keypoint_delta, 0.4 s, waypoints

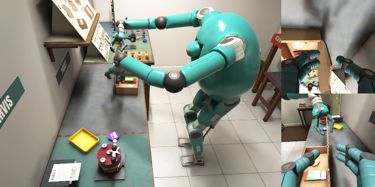R -152 604 1199, -4 36 -93, -100 -1 4, 33, tips 0 -26 146, 12 24 146, -12 25 147. L -156 680 974, -26 82 51, -97 -24 -11, 34, tips 0 26 146, 12 -25 147, -12 -25 147. Base. Camera 838, 0 63 77, 100 0 0

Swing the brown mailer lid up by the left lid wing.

R500500500492500501509500500t500505500i500496500m500495500 L500500499509501502491497500t500495500i500505500m500505500 B500500500
